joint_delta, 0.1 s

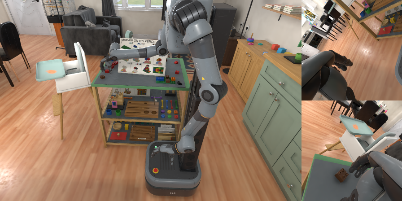R joints 7 12 -4 79 -10 -56 41, 573 -362 886, -1 1 -100, 87 -50 -2, 59, tips 17 9 123, 27 85 124, 6 85 125, -13 41 67. L joints -28 23 -46 55 42 30 -40, 111 261 615, 19 14 -97, -85 52 -9, 96, tips 17 13 122, 29 -106 123, 6 -107 125, -18 -107 121. Torso joints 851. Base. Camera 189 911 1520, 1 -81 -59, -100 -3 2

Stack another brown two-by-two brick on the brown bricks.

R582498479361430509656499t500500500i500500500m500500500r500500500 L502499498496500502501500i500500500m500500500 B500500500
